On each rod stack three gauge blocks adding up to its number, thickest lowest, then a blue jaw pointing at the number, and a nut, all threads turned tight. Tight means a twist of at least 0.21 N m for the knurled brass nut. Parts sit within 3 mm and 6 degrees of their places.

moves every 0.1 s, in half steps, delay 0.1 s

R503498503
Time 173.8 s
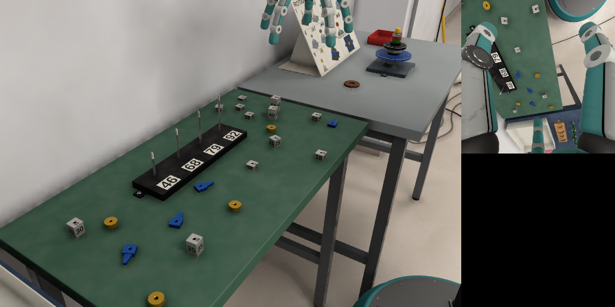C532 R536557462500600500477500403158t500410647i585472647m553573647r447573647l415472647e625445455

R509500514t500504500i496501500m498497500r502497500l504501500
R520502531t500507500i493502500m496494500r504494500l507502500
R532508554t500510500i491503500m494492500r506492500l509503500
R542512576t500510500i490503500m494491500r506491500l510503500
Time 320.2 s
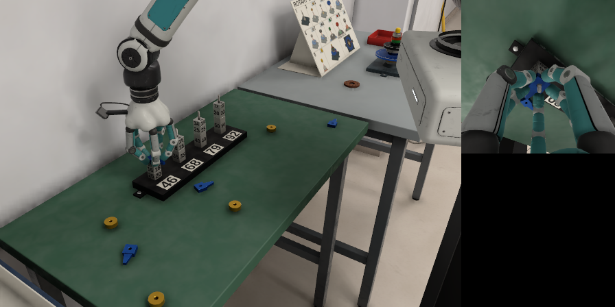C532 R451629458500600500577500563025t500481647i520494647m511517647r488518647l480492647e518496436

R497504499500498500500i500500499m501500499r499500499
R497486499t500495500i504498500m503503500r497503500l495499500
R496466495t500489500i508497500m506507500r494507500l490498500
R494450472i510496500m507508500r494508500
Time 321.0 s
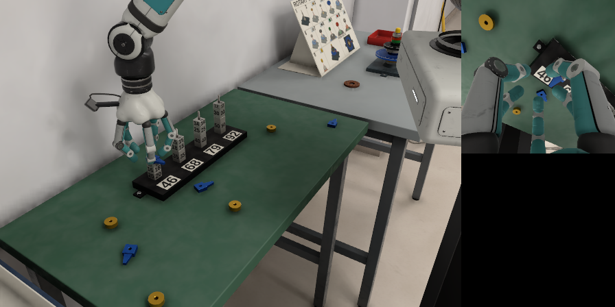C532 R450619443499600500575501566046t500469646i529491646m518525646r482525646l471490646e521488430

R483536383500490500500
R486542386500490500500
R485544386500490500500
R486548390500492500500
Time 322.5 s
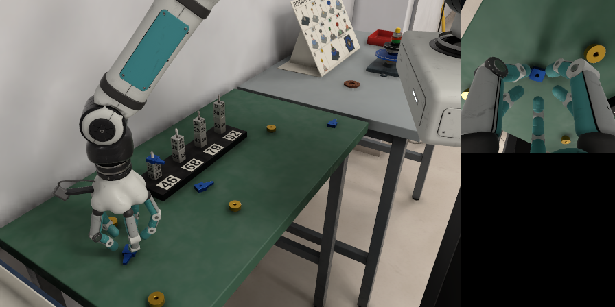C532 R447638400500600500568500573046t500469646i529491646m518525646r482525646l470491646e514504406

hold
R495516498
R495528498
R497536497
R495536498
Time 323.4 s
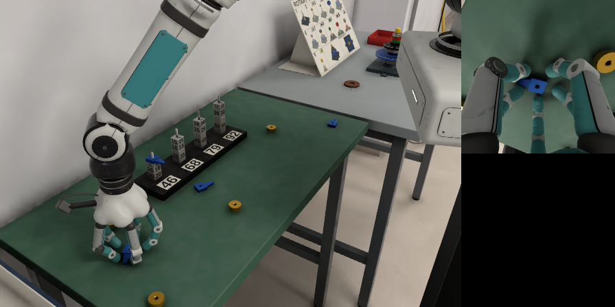C532 R447646400500600500568500573046t500469646i529491646m518525646r482525646l470491646e512510406

hold
Rt500502501i497501501m498498501r501498501l502501501
Rt500504501i496501501m498497501r502497501l504501501
Rt500504500i496501500m497497500
Rt500506500i494502500m497496500r503495500l505502500
Rt500506500i494502500m497495500r503495500l506502500
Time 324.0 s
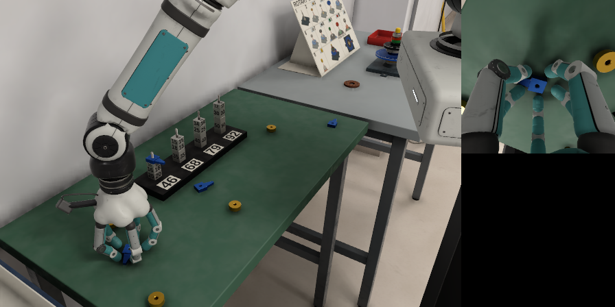C532 R447645400500600500568500573041t500472647i527491647m517523647r483524647l473491647e512510406

R495510498t500505500i495502500m497496500r503495500
Rt500506500i494502500m497496500r503495500l506502500
Rt500506500i494502500m496495500r504495500l506502500
Rt500500499i494502500r503495500l501500500
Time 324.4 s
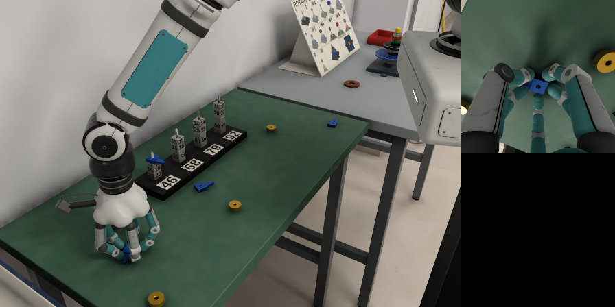C532 R447645400500600500568500573030t500478647i521494647m514518647r486519647l477493647e512510406

Rt500499499i494502499m499499499r502497499
Ri496501499r501499499
Rt500510497i491503495m494492495r507492495l512504495
Rt500516493i482506489m488484490r513484489l521506489
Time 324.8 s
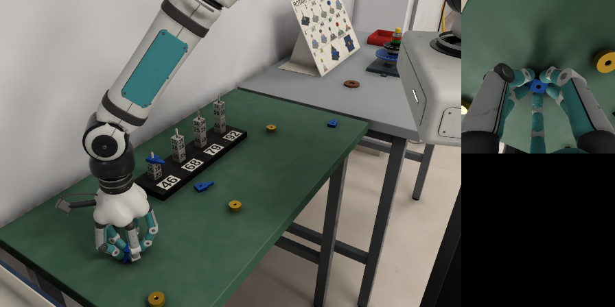C532 R446645400500600500568500573027t500478647i517494647m512517647r487517647l477493647e512510406

Rt500520490i476508483m485479485r517479484l527508484
R498498501m485479485r516479484
R499478503l525506485
R502456523500494500500r515480485
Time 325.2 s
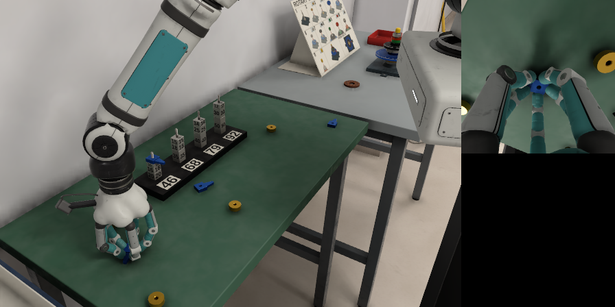C532 R447645400500600500568500573022t500482646i515495646m511515646r488515646l480495647e512510406

R510440556500488500500
R518436585499478498500
R520442601501466497500
R522450609502452499500
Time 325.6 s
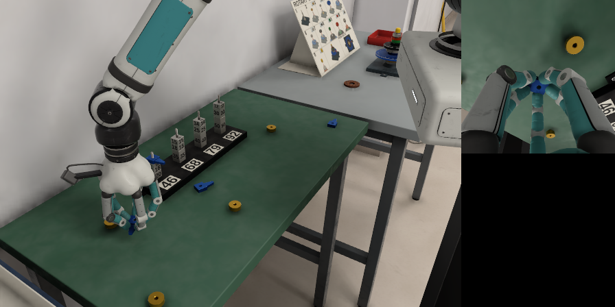C532 R449633411499600499561501579022t500481646i515495646m511515646r488515646l480495647e516497412

R523454611502442499500i478509485m485480485r516481485
R523456611501438497500
R524460613501436497500
R522464615500436500500
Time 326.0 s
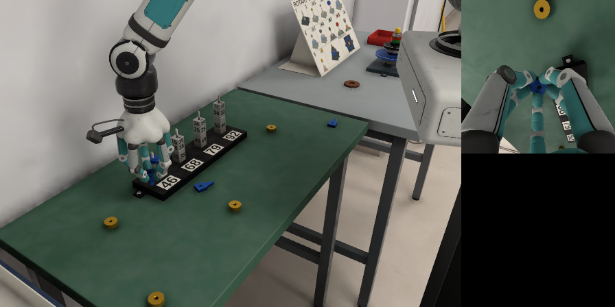C532 R455622436500600500525500597022t500482646i515495646m511515646r488515646l480495647e521487425

R523466617500438500500
R522472615502446499500
R524482613501458497500
R519496593501472497500
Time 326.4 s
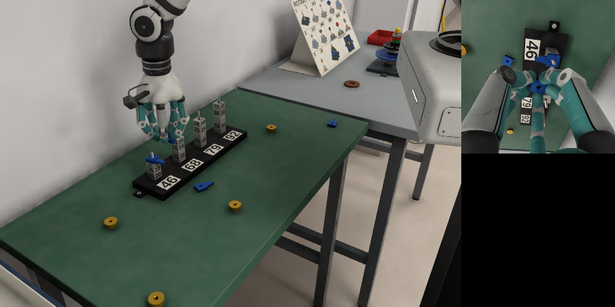C532 R460614461499600500481500598022t500482646i515495646m511515646r488515646l480495647e527481437

R512512564502486499500
R505516532502494499500
R499510509
Ri479510485l525505486
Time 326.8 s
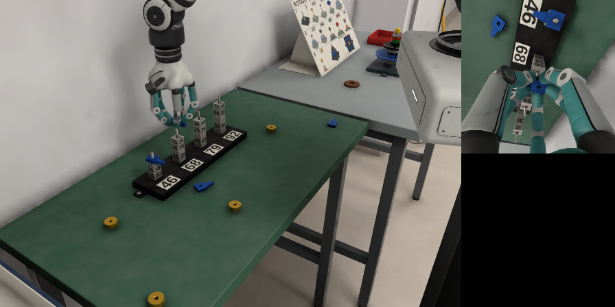C532 R464614476500600500467500594022t500482646i515495646m511515646r488515646l480495647e529482445

hold
hold
R499512498500496500500
R501520496500494500500
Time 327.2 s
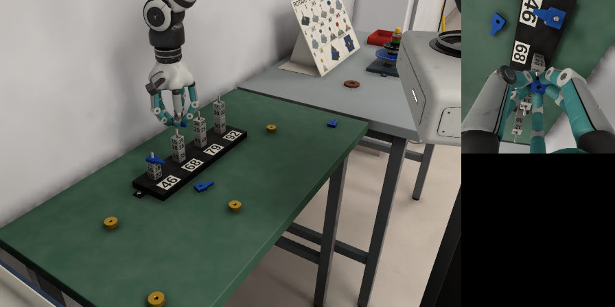C532 R464614477500600500467500594022t500482646i515495646m511515646r488515646l480495647e529482445

R501522496500494500500
R497518497
R497516499
R497514499
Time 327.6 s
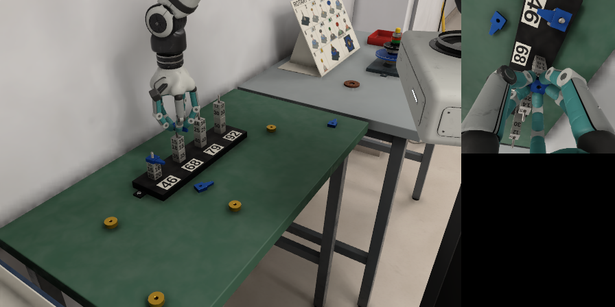C532 R464618476500600500463500593022t500482646i515495646m511515646r488515646l480495647e528484445

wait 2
Rr517482485
hold
R496506499
R496518499
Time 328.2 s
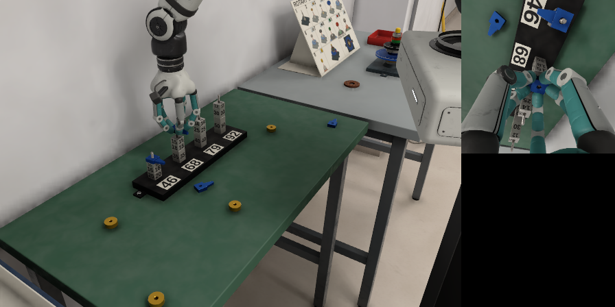C532 R464619476500600500463500593022t500482646i515495646m511515646r488516646l480495647e527485445

R497528499
R496528499t501518489i479511485
R496520499
R497512499
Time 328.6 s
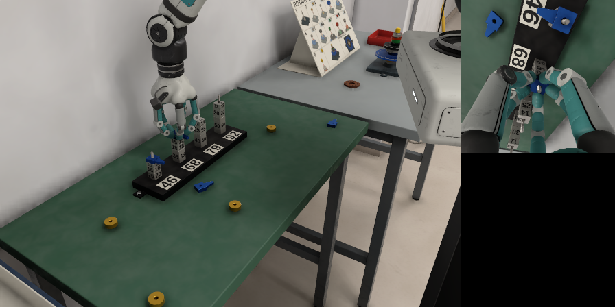C532 R464623476500600500463500593022t500482646i515495646m511515646r488516646l480495647e526487446

hold
hold
Rt500509496i489506494m492489494r509490494l513502494
Rt500500501i499500500m500499500r500499500l501500500
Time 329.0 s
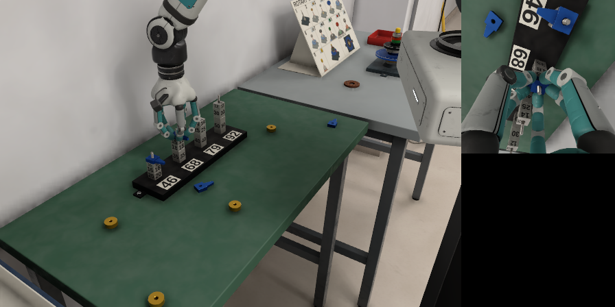C532 R464623476500600500463500593022t500482646i515495646m511515646r488516646l480495647e525488446

Rt500499500i501500500m500501500r500501500l499500500
R497510499r500501500
R497510499500502500500t500500499i501500499m500501499r500501499l500500499
R497504499t500500499l500499499
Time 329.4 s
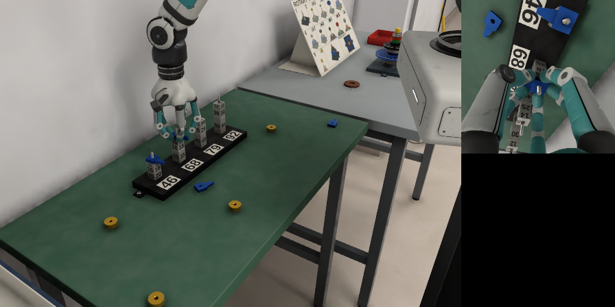C532 R464624476500600500464500593026t500479647i517494647m512517647r487517647l478495647e525488446

R497488499t500496499i505499499m503504499r497504499l496498499
R499472496t500491499i512497499m506507500r495507500l493496499
R503452486t500488499i513496499m506508500r495507500l491495499
R511446471t500493501i509497501m504505501l495497501
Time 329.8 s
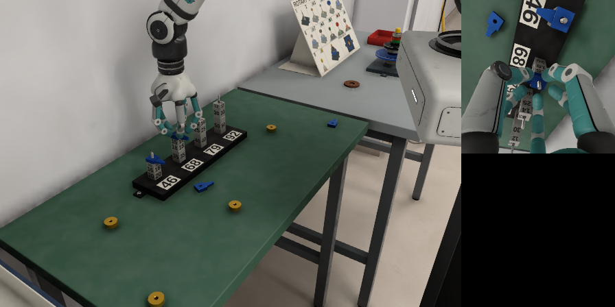C532 R465620476499600500464500593037t500473646i523493646m516521646r484521646l474492646e527486446

R526472444499504498500l498499501
R541510419499508498500t500501501
R543542412499510498500i499500500l501500500
R539562420499510498500i499500500
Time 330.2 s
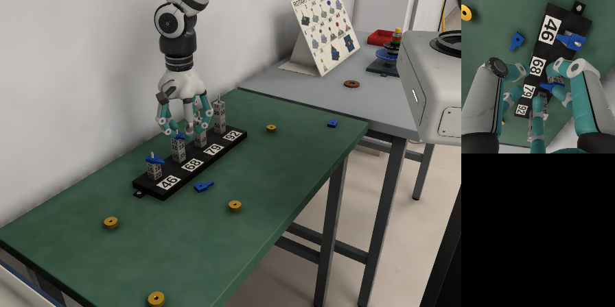C532 R472616463500600500468500595046t500469647i530490647m518525647r482525646l470490647e531477440

R528578441500508500500
R518584462500506500500
R510570480
R501548491500502500500
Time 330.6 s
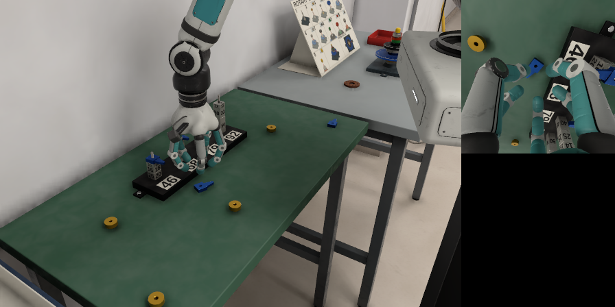C532 R478631452500600500473500596046t500469647i529490647m518525647r482525646l470490647e526481435

R499524496
R499510498
R497504499
hold
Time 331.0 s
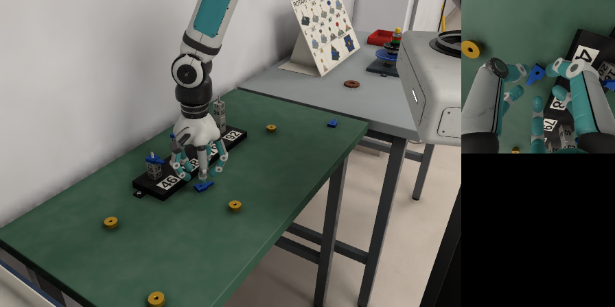C532 R479636451500600500474500597046t500469647i529490647m518525647r482525646l470490647e524485435

R495506498
R497520499
R497536499
R499540498
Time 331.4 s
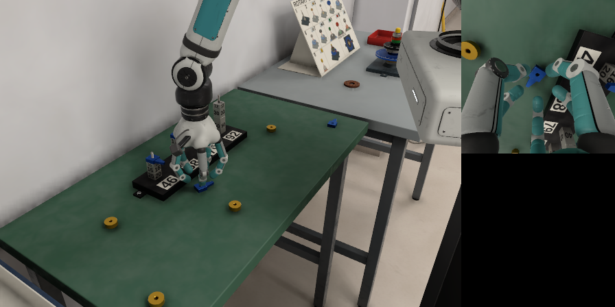C532 R479638451500600500474500597046t500469647i529490647m518525647r482525646l470490647e523486436

R501534496
R504526494
R505518492
R509514488
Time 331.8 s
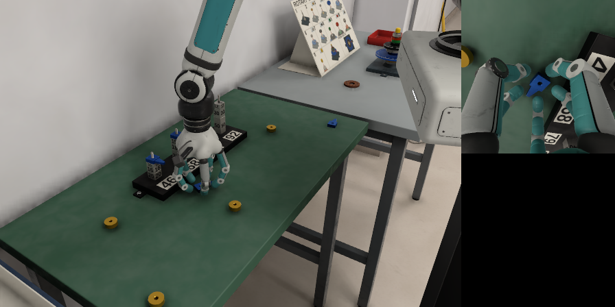C532 R480644451500600500474500597045t500469647i529490647m518524646r482525646l470490647e521491436

R510512488m501501500
R512510487
R512506487
R507504491
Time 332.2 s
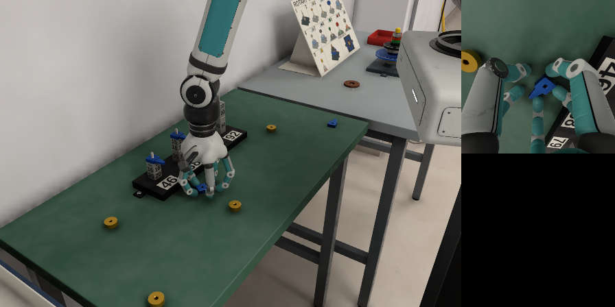C532 R483645449500600500474500597046t500469647i529490647m519525647r482525646l471491647e520491435

hold
Rl499500500
hold
R495500498
R492484501
R487468505
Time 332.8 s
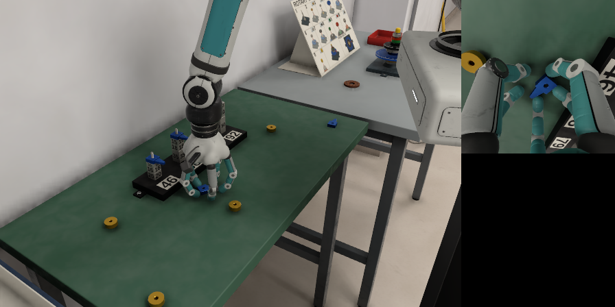C532 R483645448500600500474500597046t500469647i529490647m519525647r482525646l471491647e520491435

R488460507
R491462503
R494476500
hold
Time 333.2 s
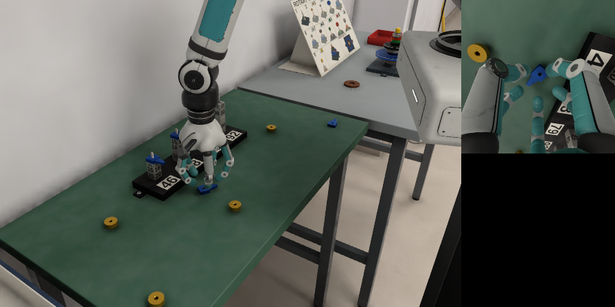C532 R482637449499600500474500597046t500469647i529490647m519525647r482525646l470491647e524485435

hold
hold
R495518498499508498500
R492534496499514498500
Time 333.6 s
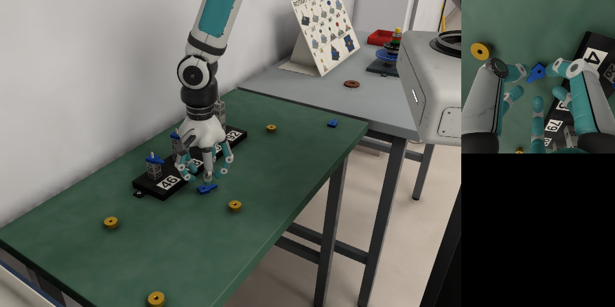C532 R481636449500600500474500597046t500469647i529490647m519525647r482525646l470491647e524484434

R492544495500512500500
R492544496500508500500
R495536498
R497526499
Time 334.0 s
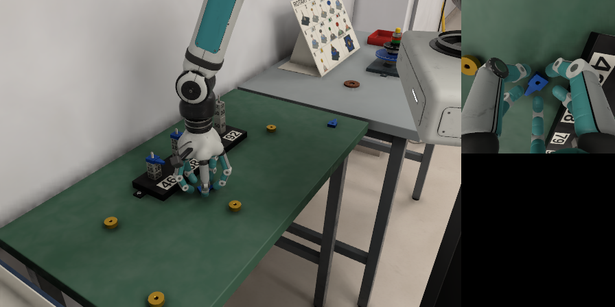C532 R481644449501600500482500598046t500469647i529490647m519525647r482525646l470491647e521490435

hold
hold
Rt500502500i499501500m500500501r501499500l502500500
R497508497t500505500i495502500m498497501r503497500l505501500
hold
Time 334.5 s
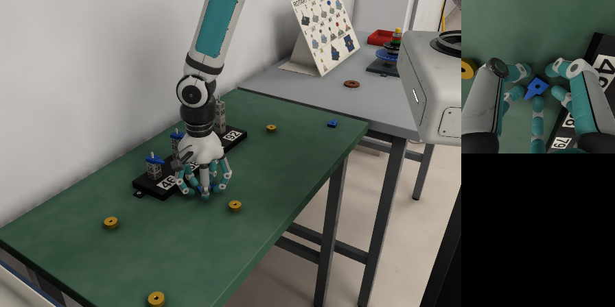C532 R481645449500600500482500598044t500470647i529491647m517524646r482524646l471491647e520492435

Rt500505500m497496500r503497500l505501500
Rt500505500i495501500m497495500r503496500l505502500
Rt500505500i495501500l505502500
Rt500505500i495501500m497496500r502496500l505502500
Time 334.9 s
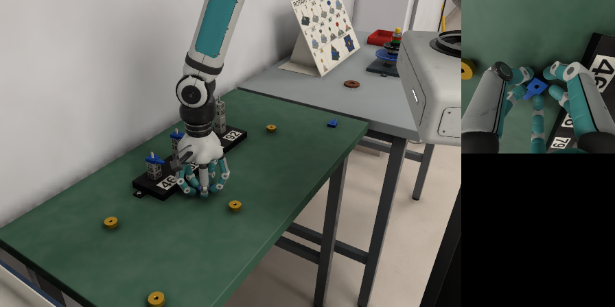C532 R480645449500600500482500598033t500476647i524492647m514520647r485521647l476492647e520492435

Rt500505500i495502500m497496500r503496500l505502500
Rt500505500i495502500m497496500r501498500l501500500
Rt500505500i495502500m497496500r499500500
R497510499500500500500t500503499i495502498m497496498r503495498l505502498
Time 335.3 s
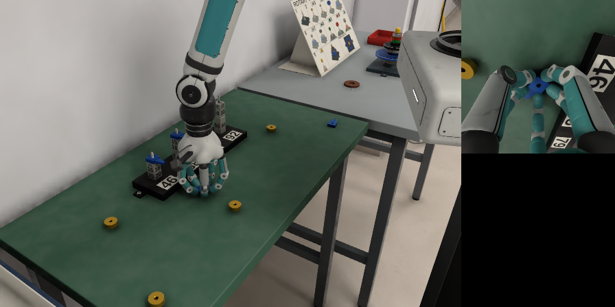C532 R480645449500600500482500598026t500481647i519494647m512517647r487519647l479493647e520492435

Rt500509494i487504492m493488492r509487492l515505492
R499510498t500515490i480507486m488481486r515480486l523508486
Rt500517490i478507485m487480485r515479485l524509485
R499504498r514481486
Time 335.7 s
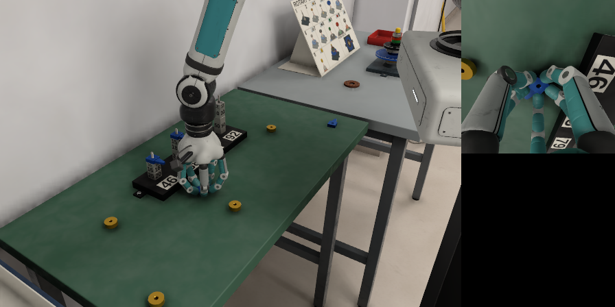C532 R480646449500600500483500598022t500483646i517494646m510515646r488517646l481493646e520492435

R499488498r513481487l522509487
R497466499t500515491
R495436504500508500500
R497414514500520500500
